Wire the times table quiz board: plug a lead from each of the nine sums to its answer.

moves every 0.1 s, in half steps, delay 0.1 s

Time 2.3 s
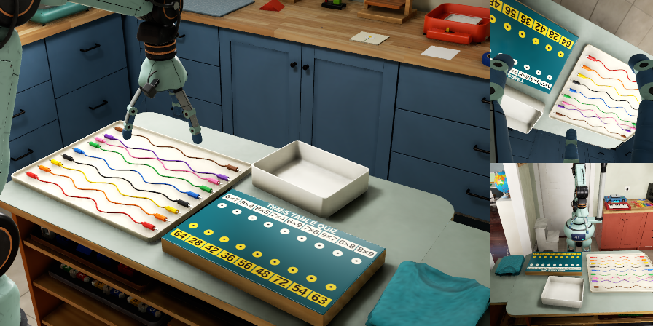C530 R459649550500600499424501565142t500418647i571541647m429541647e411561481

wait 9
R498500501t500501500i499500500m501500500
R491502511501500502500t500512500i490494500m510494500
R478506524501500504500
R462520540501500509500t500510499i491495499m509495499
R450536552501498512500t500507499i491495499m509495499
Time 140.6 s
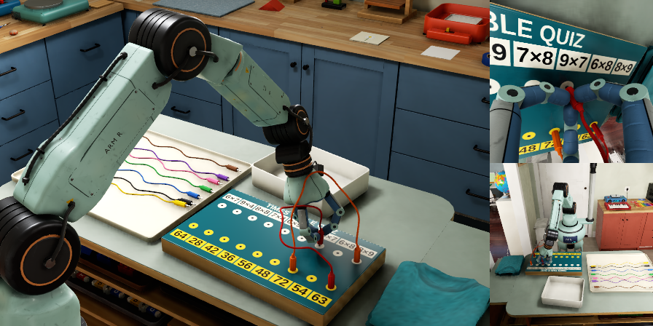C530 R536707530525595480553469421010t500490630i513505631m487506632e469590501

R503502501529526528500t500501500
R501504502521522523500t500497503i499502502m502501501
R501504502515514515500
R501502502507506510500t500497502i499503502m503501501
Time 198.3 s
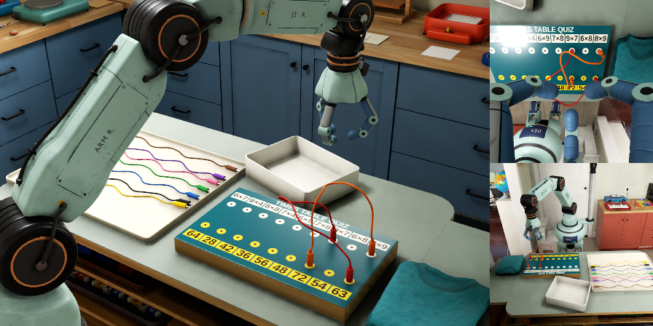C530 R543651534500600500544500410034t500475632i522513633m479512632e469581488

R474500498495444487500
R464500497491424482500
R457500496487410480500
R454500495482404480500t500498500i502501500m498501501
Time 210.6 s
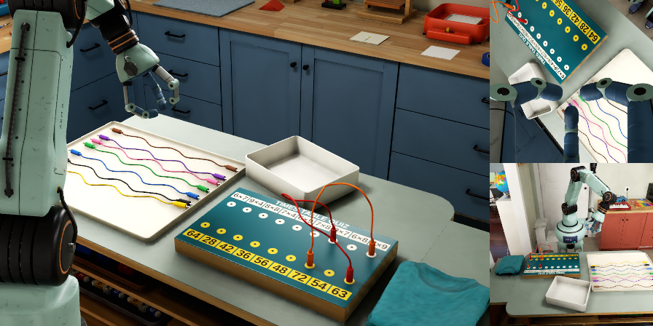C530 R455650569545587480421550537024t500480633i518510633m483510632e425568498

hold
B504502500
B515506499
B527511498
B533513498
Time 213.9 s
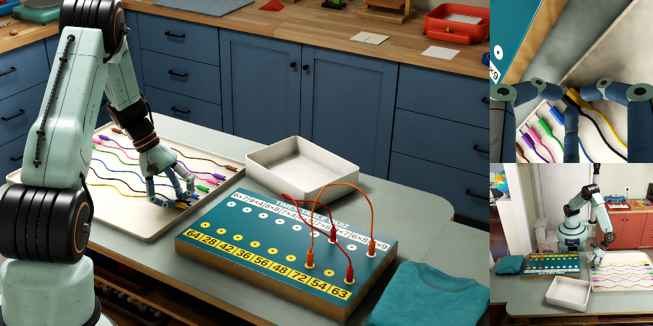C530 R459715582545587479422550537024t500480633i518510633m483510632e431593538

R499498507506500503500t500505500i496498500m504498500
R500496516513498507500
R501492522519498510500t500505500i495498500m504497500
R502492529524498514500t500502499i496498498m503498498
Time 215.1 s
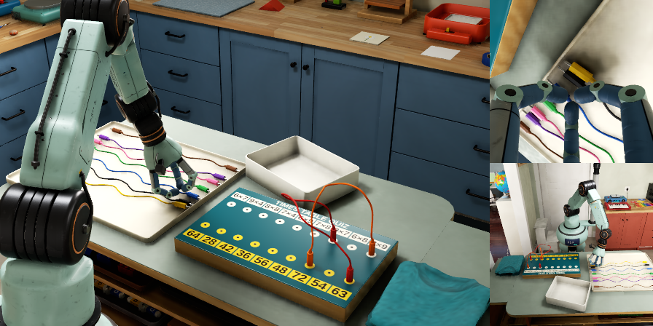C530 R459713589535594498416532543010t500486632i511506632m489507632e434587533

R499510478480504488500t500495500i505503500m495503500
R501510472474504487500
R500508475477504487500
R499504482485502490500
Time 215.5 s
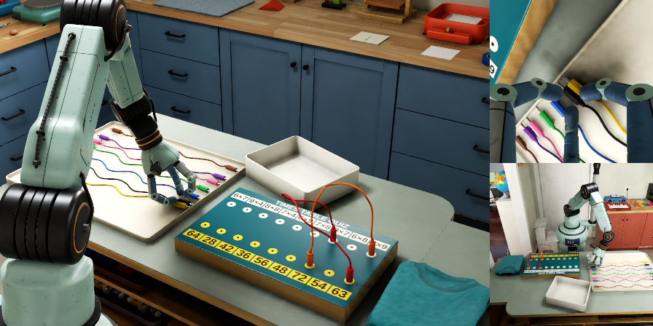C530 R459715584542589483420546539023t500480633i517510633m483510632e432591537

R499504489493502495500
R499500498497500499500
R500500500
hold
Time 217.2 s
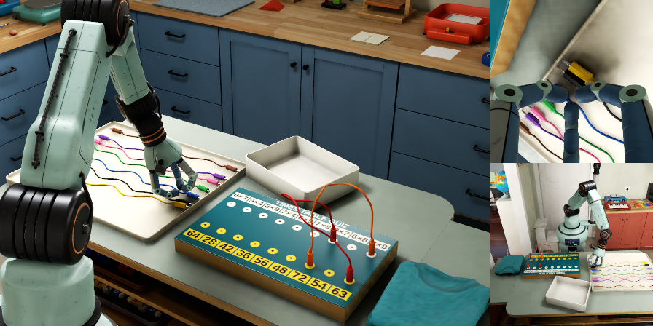C530 R459713590535594498416532543011t500486632i512507633m489507633e434587533

R505502493
R506502490
R506502490
R507502492500498500500
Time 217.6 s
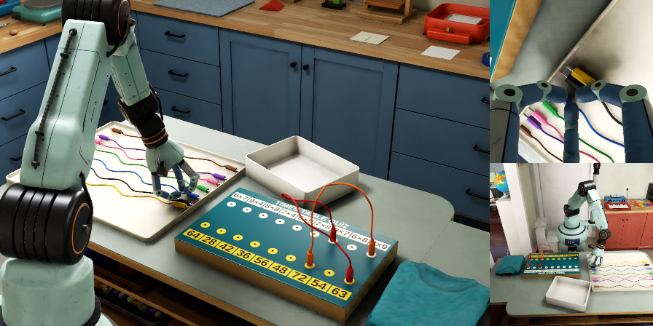C530 R460714588535594498416532543012t500486632i512507633m488507633e434587533

R507502492
R505502493
R503506496
R502508499
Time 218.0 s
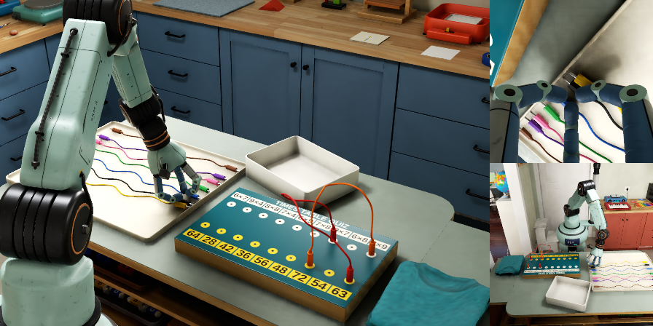C530 R461714586535594499415532542012t500486632i512507633m488507633e435586532

R500508500
R500508500
R500508500
R500506500
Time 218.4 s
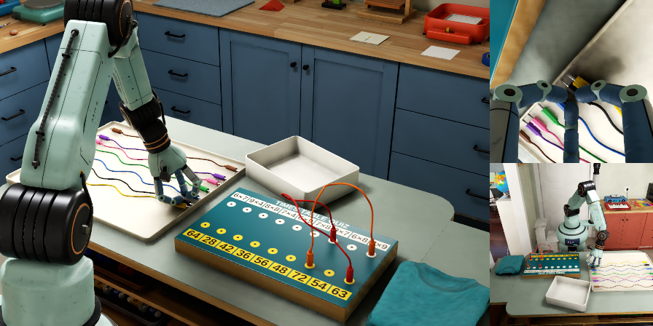C530 R461716586535594499415532542012t500486632i512507633m488507633e435587533

R500506500
R500508500
R500498500
hold
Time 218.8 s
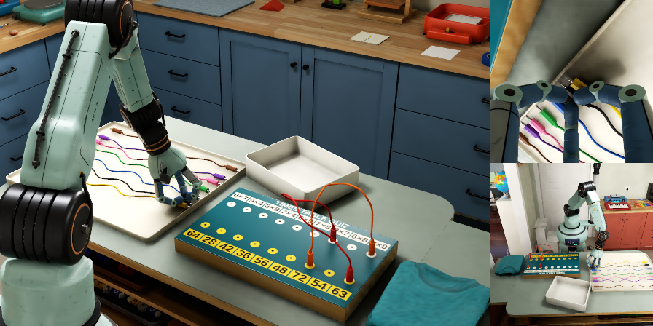C530 R461717586535594499415532542010t500486632i510505631m488507633e435588534

Ri502502502
Ri501501501
hold
hold
R497504490
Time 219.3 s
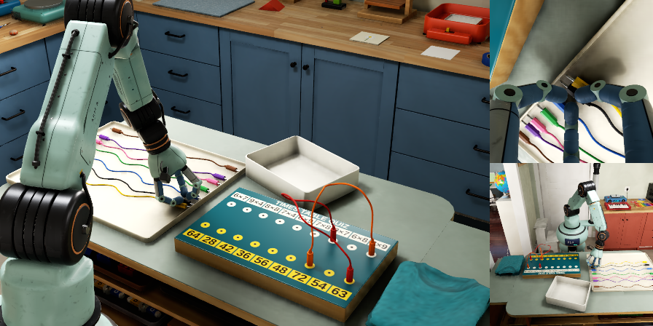C530 R461717586535594499415532542011t500486632i512507632m488507633e435588533

R493506483
R490506478
R488508474
R489510476i503502503
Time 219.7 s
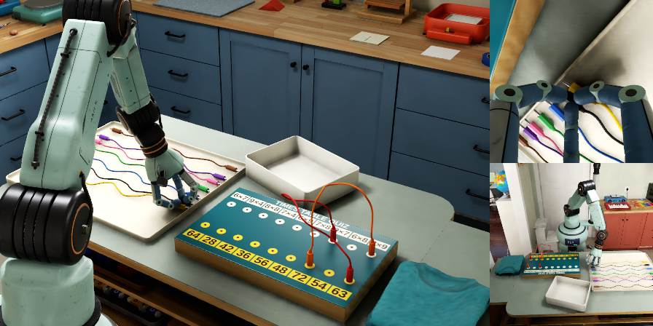C530 R460717582535594499415532542010t500486632i511506631m488507633e435587533

R488510474
R481508458i502502502
R478506448500500500500t500494500i506505501m496505501
R484502463i507505500m495505500
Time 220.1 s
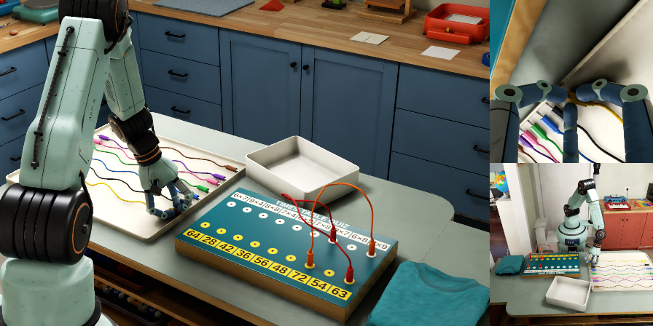C530 R456719575535594499415532542014t500486632i514507634m486507633e434585531

R495498487
R500494500491500496500i503502499m498501500
R499490503485502493500i500500499
R497490504483502489500i498499499m501499500
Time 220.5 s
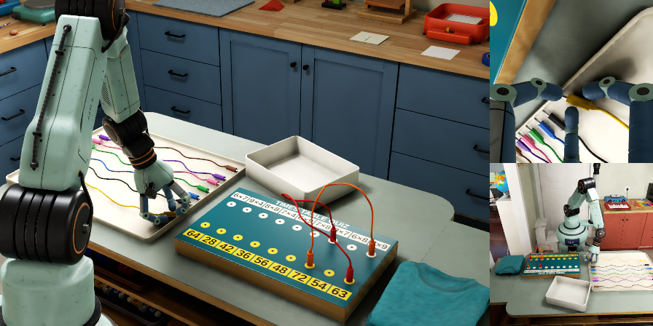C530 R455718572537593495416536541027t500480632i520512633m482511633e433583530

R497488504483502489500i498498499
R498492501481502490500
R498494501482500492500i499499500
R499498503490500494500
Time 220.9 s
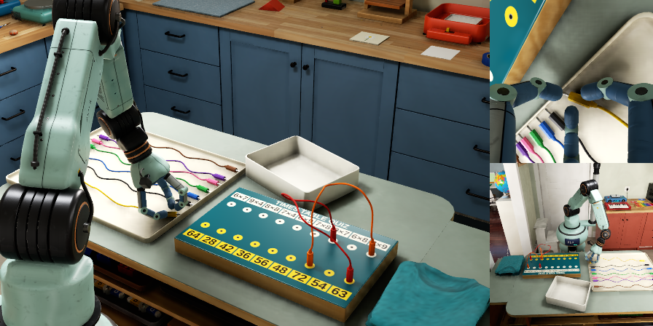C530 R455716572544588483420547537025t500480632i518510632m483510633e430586533

Ri499500500
hold
hold
R498500501500496500500
R496500505500488500500
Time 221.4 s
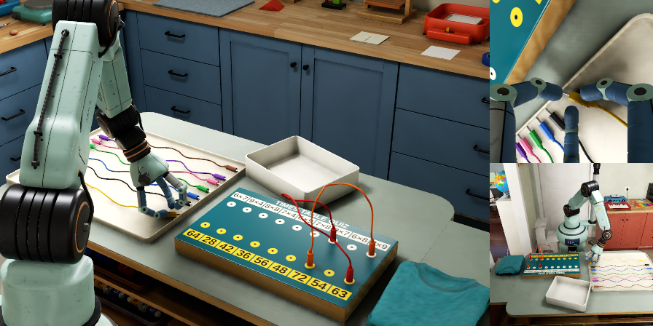C530 R455715572545587480421550535024t500480632i517510633m483510633e429588535

R493500508500484500500
R493500508500480500500
R496500505500476500500
R499500498500472500500
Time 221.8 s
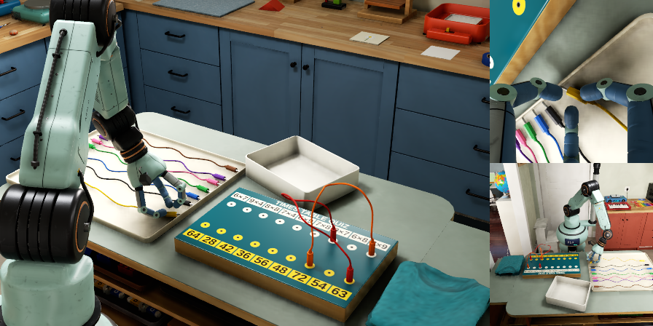C530 R454715574548587485417550526024t500480632i517510633m483510633e428587534

R501506497500472500500
R501510497500474500500
R500510500500482500500
R500510500
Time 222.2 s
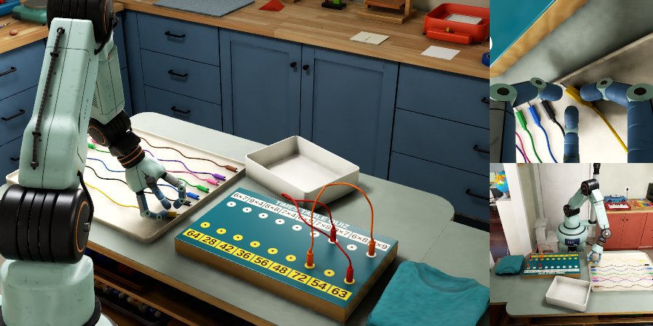C530 R454717574550587495414550508024t500480632i517510633m483510633e428586533

R500510500
R500508500
R500506500
R500506500
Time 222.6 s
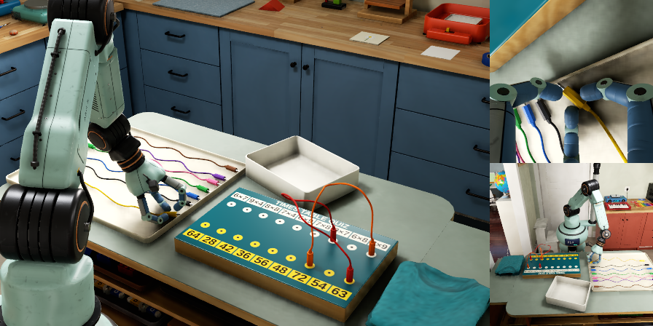C530 R454719574550587497413550505024t500480632i517510633m483510633e428587534

R500508500
R500500500
Ri500501501
hold
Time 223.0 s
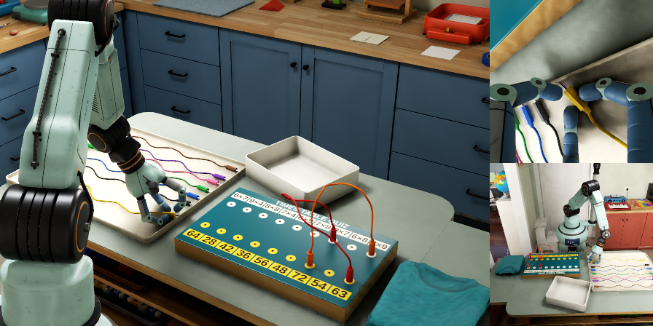C530 R453719574550587497413550505023t500480632i517509632m483509632e428587534

hold
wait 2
Rt500504500i497498500m503499500
R500502500t500502500i497499499m503499499
Rt500502499i496498498m504498498
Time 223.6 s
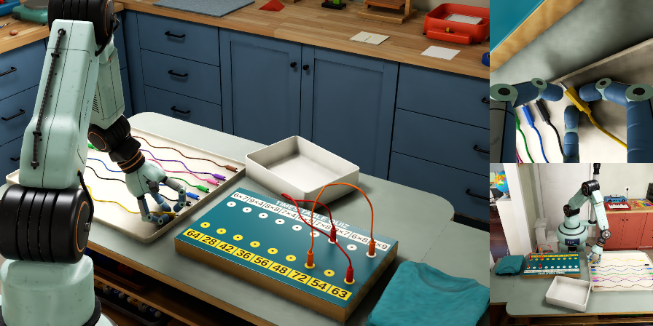C530 R454719574550587497413550506020t500482632i516509632m484509632e428587534

Rt500502499i497498498m503498498
hold
Ri498499499
Rm502499500
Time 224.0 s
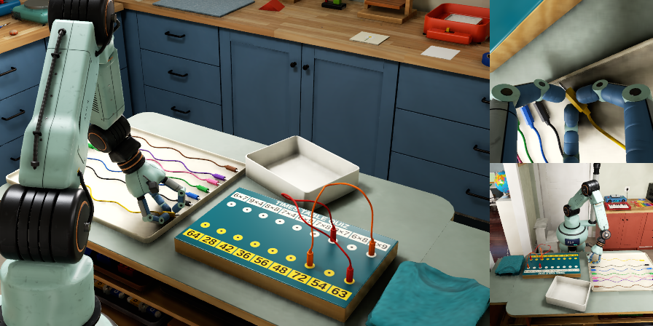C530 R454719574550587497413550506015t500484632i513507631m487507631e428587534

Rt500502500
Rt500502499
Ri497499499m502499499
R500496500t500502499i497498499
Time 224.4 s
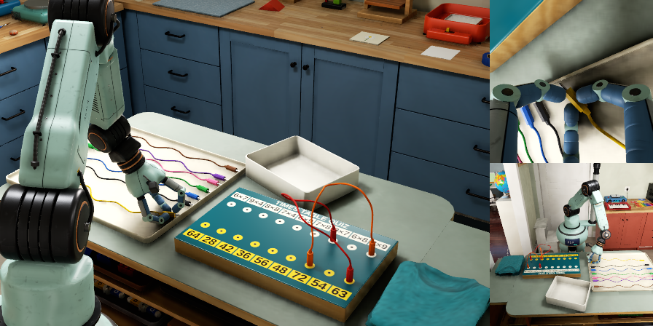C530 R454719574550587497413550506014t500484632i513508631m487507631e428587534

R500492500m503499499
R499488498
R499484498
R500482500
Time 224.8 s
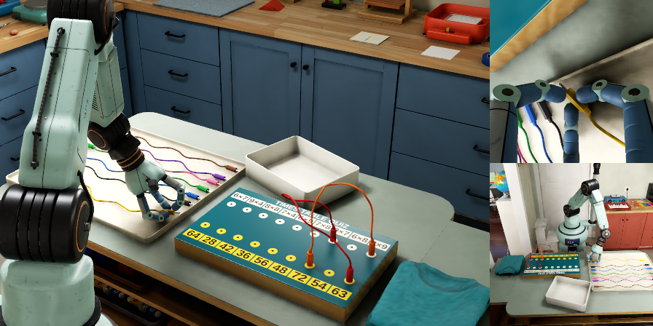C530 R453717574550587497413550506014t500484632i513507632m488507631e428586533

R501484502
hold
R500498500
hold
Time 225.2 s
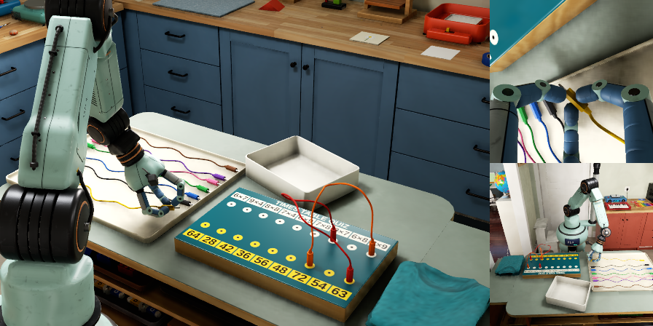C530 R454715574550587497413550506014t500485632i513507632m488507632e428584532

hold
R501490497t500503498i495498497m505498497
R504478495i494497497
R510460492
R517444486
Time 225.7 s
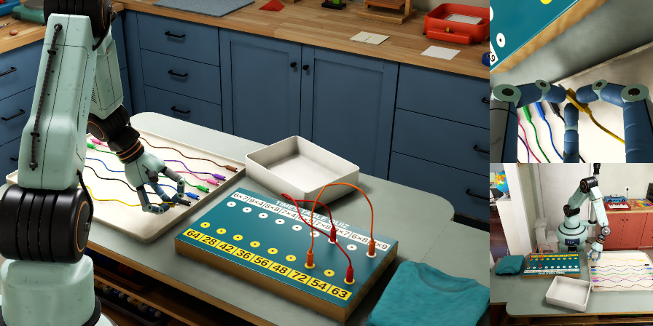C530 R454711573550587497413550505013t500485632i513507632m488507631e428582530

R531428474
R543416463
R555414451
R565414444499500498500
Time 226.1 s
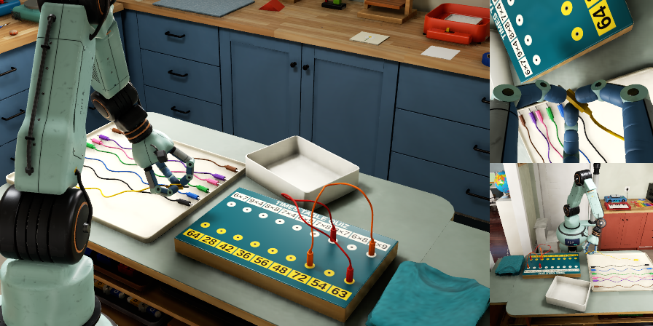C530 R462694567550587497413550506013t500485632i513507632m488507631e430572517

R572414440
R576414438
R576414435
R576412435
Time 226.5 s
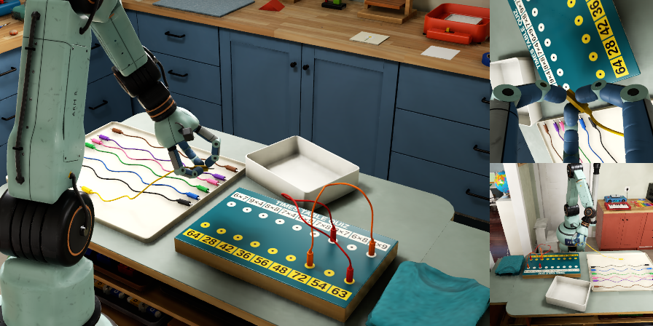C530 R478675553550587497413550505013t500485632i513507632m488507631e433561496

R576412435
R576414438
R576414438499500498500
R577416437
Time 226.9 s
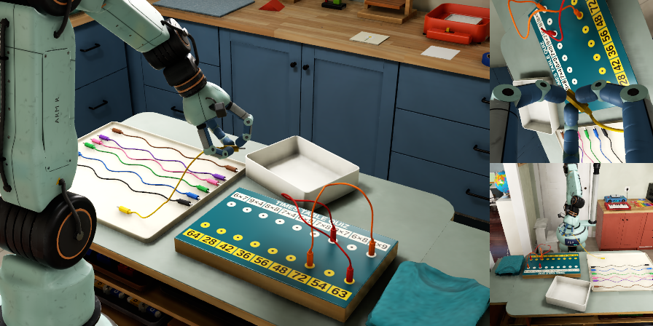C530 R495656539549587497413550505013t500485632i513507632m488507631e428556477

R576430435
R577446433t500503499i494498496m506498496
R578464425
R576482422499502498500
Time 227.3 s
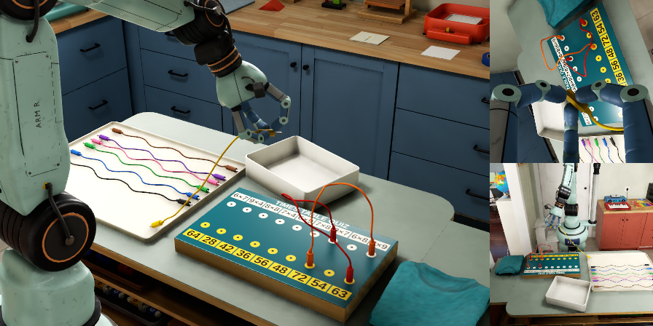C530 R512642524549587497413549505013t500485632i513507632m488507631e422555470

R572496427504504498500
R563510431510508501500
R543526445522518506500
R522540461533528510500
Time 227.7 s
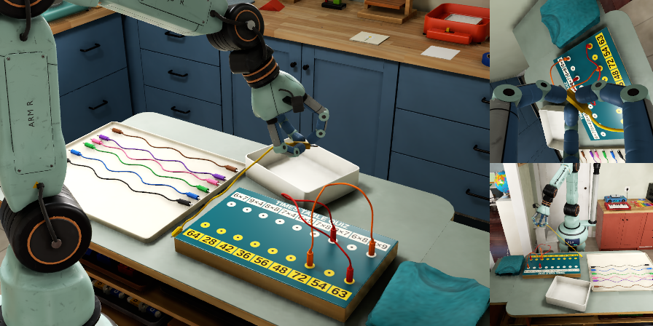C530 R527642508548588500413547513013t500485632i512507632m488507631e422555473

R500554479543540515500
R484566491551548522500
R476572497554552528500
R474572498554552532500
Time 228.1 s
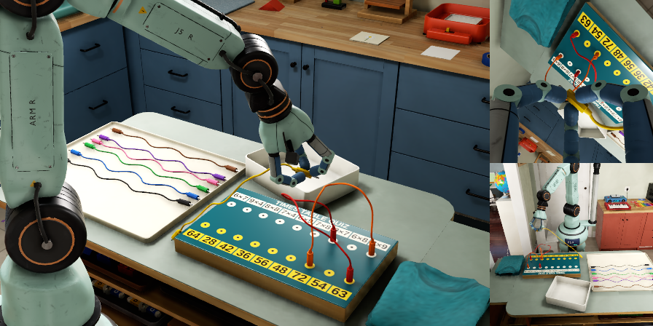C530 R526655504537591518418523553013t500485632i512507632m488507631e426555475

R474572498554552536500
R475574500553552542500
R475574500549550544500
R475574500547550547500
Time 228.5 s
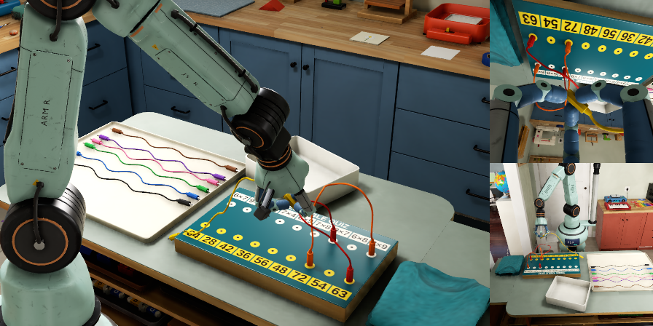C530 R519672505523588542446475581012t500485632i512507631m488507631e437557477

R476572502541546550500
R480572504539542550500
R491572512530534543500
R503568521521524530500
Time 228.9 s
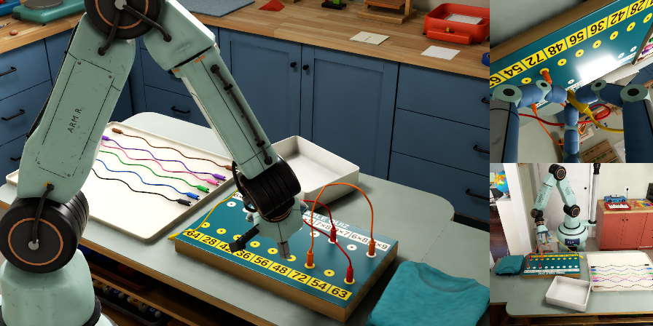C530 R514688506509578562491439578012t500485632i512507631m488507631e458564475

R513560532512514518500
R524548539506506511500t500504498i494497497m506497497
R527534540
R524522535
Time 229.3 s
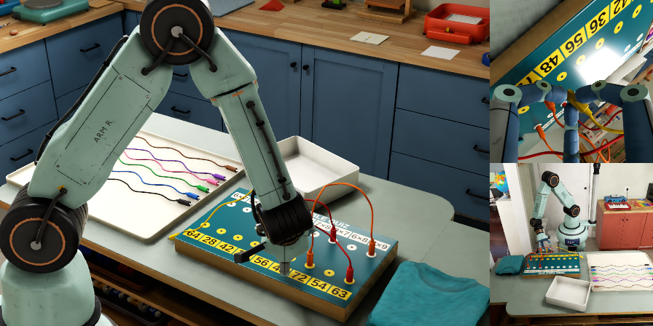C530 R518700514505573568506432573012t500486632i512507632m488507632e475574477

R518512524
R511504517
hold
R501500502
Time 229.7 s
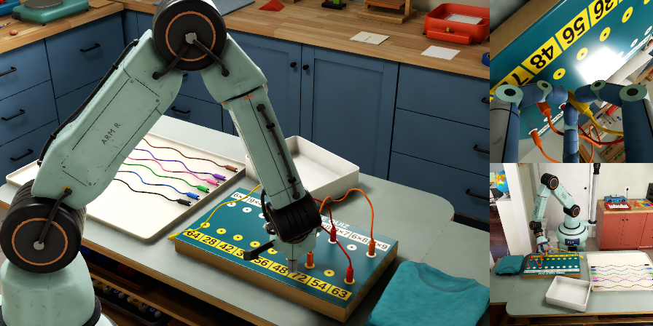C530 R521702519505574568506432573011t500486632i512506632m488506632e478577480

hold
hold
R499504503503500501500
R498508505504500503500
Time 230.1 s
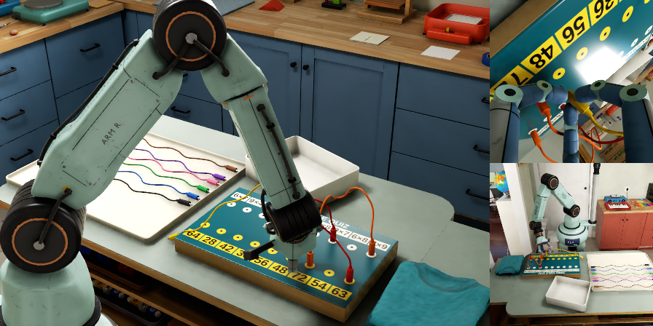C530 R521703519505573568506432573011t500486632i512506632m488506632e479578480

R498512505505502504500
R497514506506502506500
R497514506506500506500
R498510505505500504500
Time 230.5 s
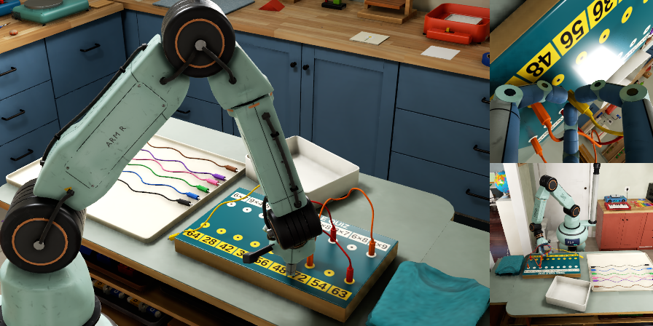C530 R520705520503571570509430570011t500486632i512506632m488506632e481580480

hold
hold
hold
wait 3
R499500503498500501500
